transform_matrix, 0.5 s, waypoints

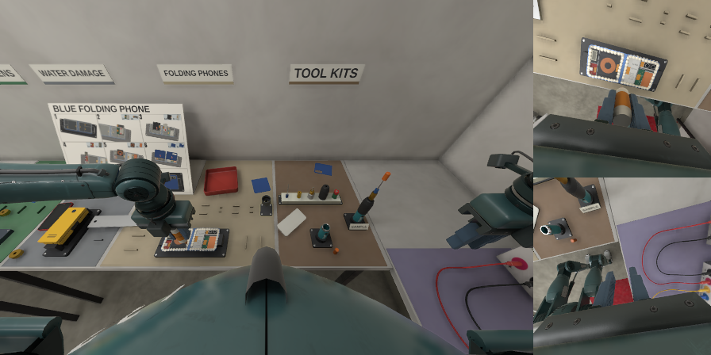R 257 -379 1031, 0 0 -100, 0 -100 0, 26. L 326 226 922, 0 1 -100, 1 -100 -1, 23. Base. Head 0 46. Camera 110 0 1360, 69 0 -72, 0 -100 0
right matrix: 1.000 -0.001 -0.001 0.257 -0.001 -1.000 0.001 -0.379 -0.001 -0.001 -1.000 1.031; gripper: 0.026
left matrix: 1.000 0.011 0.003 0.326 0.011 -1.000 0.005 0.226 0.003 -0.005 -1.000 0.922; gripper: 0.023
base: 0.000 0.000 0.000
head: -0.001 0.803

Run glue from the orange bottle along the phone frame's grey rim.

left matrix: 1.000 0.010 0.003 0.315 0.010 -1.000 0.005 0.184 0.003 -0.005 -1.000 0.969; gripper: 0.013
head: 0.001 0.801
